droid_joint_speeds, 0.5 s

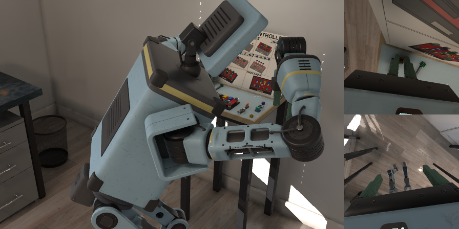R joints 135 31 -65 108 -67 115 -95, 411 -132 1102, 0 0 -100, 0 -100 0, 110. L joints -19 84 50 77 86 -89 33, 361 706 847, 0 0 -100, 77 -64 0, 14. Torso joints 353. Base. Camera -87 -1296 1757, 11 87 -48, 99 -12 0

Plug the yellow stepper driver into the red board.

[0.00, 0.00, 0.00, 0.00, 0.00, 0.00, 0.00, 0.00, -0.12, -0.04, 0.22, 0.70, 0.00, -0.14, 0.56, 0.93, -0.001, 0.000, 0.000, 0.000]
